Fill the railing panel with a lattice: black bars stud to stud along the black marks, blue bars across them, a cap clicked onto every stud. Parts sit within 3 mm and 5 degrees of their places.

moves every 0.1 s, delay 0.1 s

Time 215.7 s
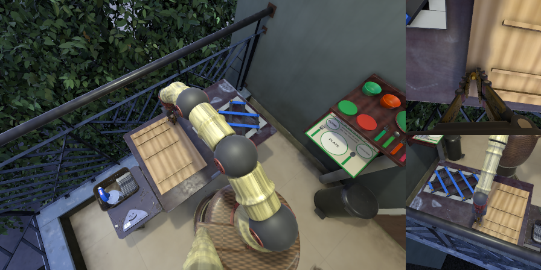C565 R453758396500600501429500430014e496617329

R513463503
R528468508
R544483512499500500500
R552493515
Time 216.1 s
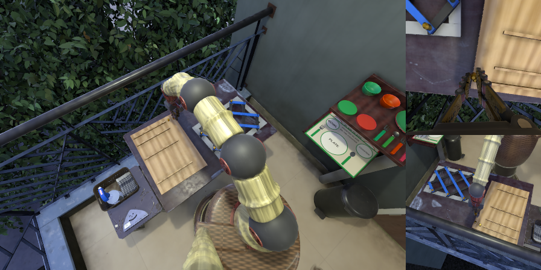C565 R465746400500600500429500430014e503606330

R553497515
R552498515
R552498515
R552498515
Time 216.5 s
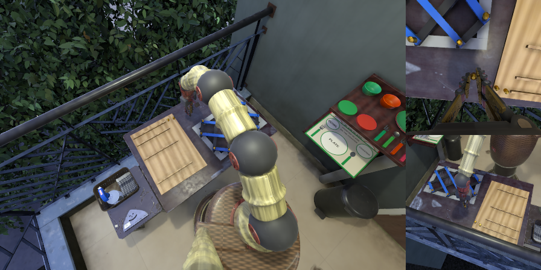C565 R487746406499600500429499430014e515604334

R553498515
R553498515
R553498515
R552498515
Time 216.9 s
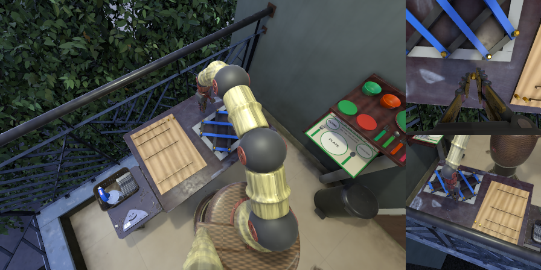C565 R509746413499600500429499430014e528604338

R552498515
R552498514
R552498514
R552498515
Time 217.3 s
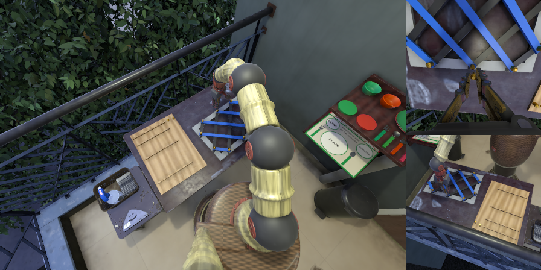C565 R532746420499600500429499430014e540606341

R552498516
R552498514
R552497515
R553498515
